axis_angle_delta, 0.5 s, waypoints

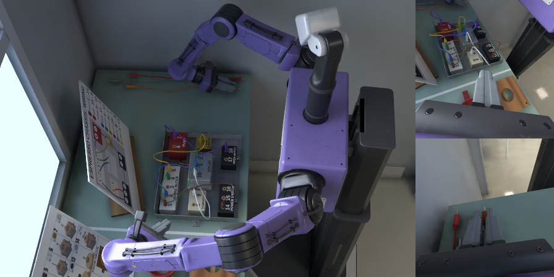R 333 -398 33, -89 -8 -46, -9 100 0, 10. L 427 291 237, -35 -74 -57, -91 42 0, 0. Base. Camera 164 906 1624, 11 -55 -83, -99 -15 -3

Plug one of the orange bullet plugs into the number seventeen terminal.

right position: 3.4 9.5 8.7; rotation: 0.13 -0.64 0.76 15.9; gripper: 0.0
left position: 0.0 0.1 0.0; gripper: 0.0
base: 0.0 0.0 0.0
